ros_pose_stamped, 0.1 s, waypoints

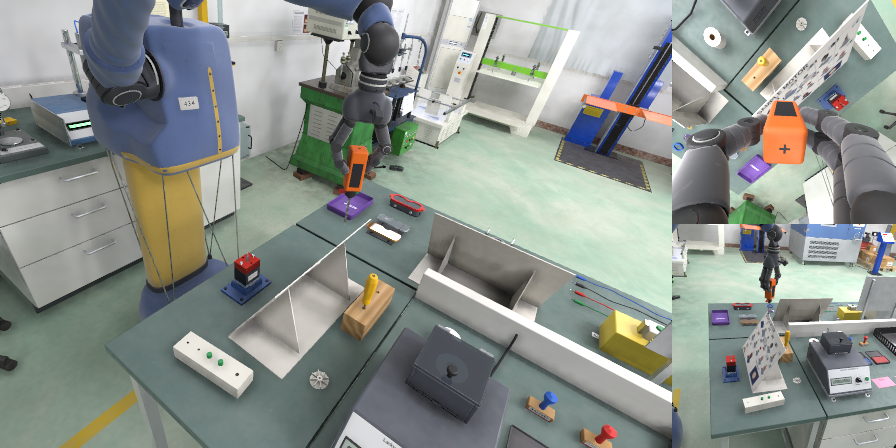R 857 -92 472, 1 0 -100, -73 -69 -1, 36, tips 0 -29 176, 15 29 178, -15 29 178. Base. Camera 1223 -786 826, -40 72 -57, 81 57 15
pose: {position: {x: 0.8568, y: -0.0916, z: 0.4717}, orientation: {x: -0.918, y: 0.396, z: -0.004, w: 0.001}}
gripper: {position: 0.0356}
thumb: {thumb_x: 0.0000, thumb_y: -0.0289, thumb_z: 0.1758}
index: {index_x: 0.0152, index_y: 0.0290, index_z: 0.1780}
middle: {middle_x: -0.0152, middle_y: 0.0293, middle_z: 0.1776}
base: {forward: 0.0000, left: 0.0000, turn_left: 0.000}

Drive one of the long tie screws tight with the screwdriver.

pose: {position: {x: 0.8021, y: -0.1183, z: 0.4617}, orientation: {x: -0.949, y: 0.314, z: 0.002, w: -0.001}}
gripper: {position: 0.0208}
thumb: {thumb_x: 0.0000, thumb_y: -0.0015, thumb_z: 0.1645}
index: {index_x: 0.0152, index_y: 0.0051, index_z: 0.1701}
middle: {middle_x: -0.0152, middle_y: 0.0074, middle_z: 0.1706}
base: {forward: 0.0000, left: 0.0001, turn_left: 0.000}
